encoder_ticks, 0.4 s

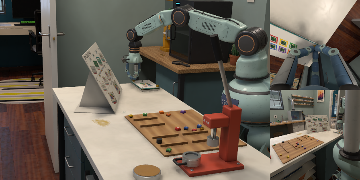R joints 57 66 48 7 62 33, 352 -576 43, 0 0 -100, -4 -100 0, 4, tips 0 -10 146, 9 2 145, -8 6 146. Torso joints 286. Base. Camera 1094 1587 590, -32 -91 -26, -95 32 2
2694,2804,2591,2125,2753,2420,4,0,-10,146,9,2,145,-8,6,146,286,0,0,2048

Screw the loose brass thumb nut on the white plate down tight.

2692,2825,2575,2123,2752,3061,0,0,0,141,-4,-2,139,3,-2,138,285,0,0,2048
